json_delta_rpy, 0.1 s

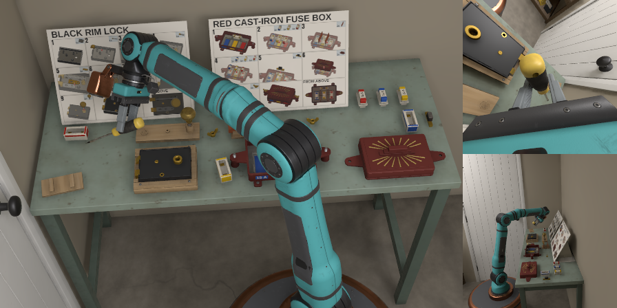R 240 628 168, -67 4 -75, -71 26 65, 32. Camera -770 -70 1521, 58 22 -78, 31 -95 -4

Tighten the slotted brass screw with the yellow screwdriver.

{"arm": {"position": {"x": 0.1, "y": -4.8, "z": 3.8}, "rotation": {"roll": -3.3, "pitch": 1.0, "yaw": -4.6}, "grip": 0.00}}
